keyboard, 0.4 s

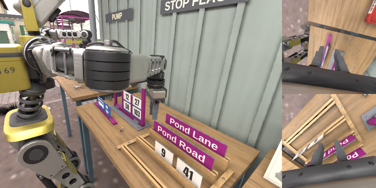R 59 292 548, -1 100 1, -21 -1 98, 30. L -373 191 1087, 0 100 0, 80 0 60, 30. Base. Camera 493, 1 35 94, 100 -3 0

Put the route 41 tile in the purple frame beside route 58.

R> d55 f9 s77 e30
